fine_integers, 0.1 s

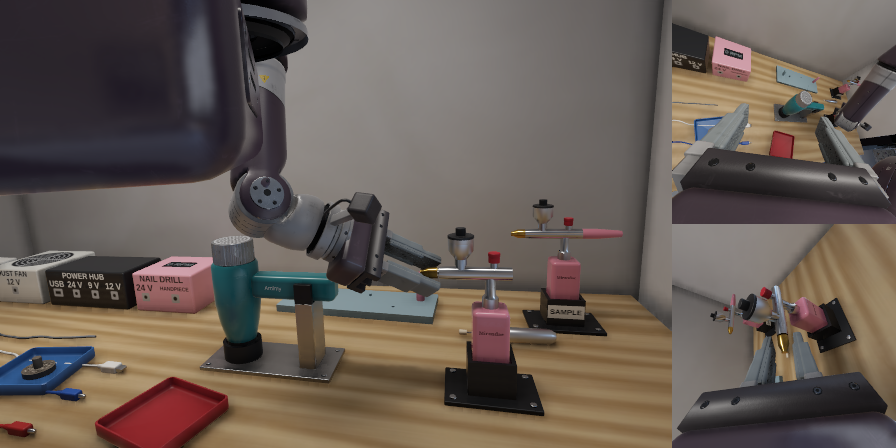R 256 -402 1009, 3 -88 -47, -69 32 -65, 27. L 327 95 1212, 49 -65 -58, -56 -75 36, 94. Base. Camera -228 -228 1177, 97 -13 -19, -14 -99 -6
25607,-40221,100912,9262,-22385,13636,2679,32740,9456,121176,23050,-5512,9458,9400,0,0,0

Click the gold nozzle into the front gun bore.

25702,-40006,101042,9263,-22403,13627,2679,32734,9427,121185,23047,-5519,9475,9400,4,17,2
